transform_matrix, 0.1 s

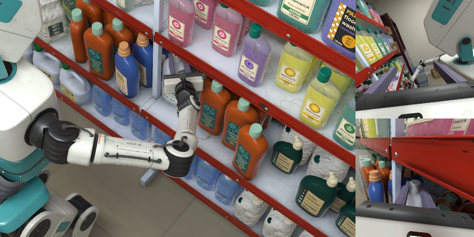R 649 -168 873, 68 71 -20, 72 -69 0, 34. L 311 90 1307, -5 -100 -7, -98 6 -20, 128. Camera -413 -913 2397, 47 32 -83, 62 -79 5
right matrix: 0.134 0.721 0.680 0.649 0.145 -0.693 0.706 -0.168 0.980 0.004 -0.197 0.873; gripper: 0.034
left matrix: -0.203 -0.978 -0.052 0.311 -0.058 0.065 -0.996 0.090 0.977 -0.200 -0.070 1.307; gripper: 0.128

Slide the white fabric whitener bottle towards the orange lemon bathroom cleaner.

right matrix: 0.128 0.722 0.680 0.626 0.139 -0.692 0.709 -0.181 0.982 0.004 -0.189 0.876; gripper: 0.025
left matrix: -0.204 -0.978 -0.051 0.310 -0.058 0.064 -0.996 0.091 0.977 -0.201 -0.070 1.307
